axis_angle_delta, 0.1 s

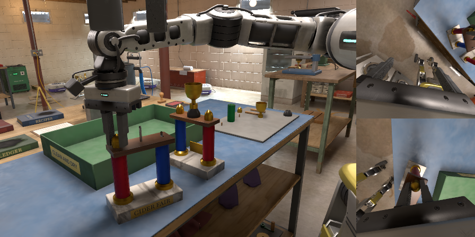R 557 21 1032, 0 0 -100, 98 -22 0, 23. L 396 289 1262, 0 0 -100, 0 -100 0, 110. Base. Camera 316 516 1245, 19 -93 -30, -98 -19 -3

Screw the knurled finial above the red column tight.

right position: 0.0 0.0 0.0; rotation: 0.00 0.00 -1.00 17.0; gripper: 1.8
left position: 0.0 0.0 0.0
base: 0.0 0.0 0.0
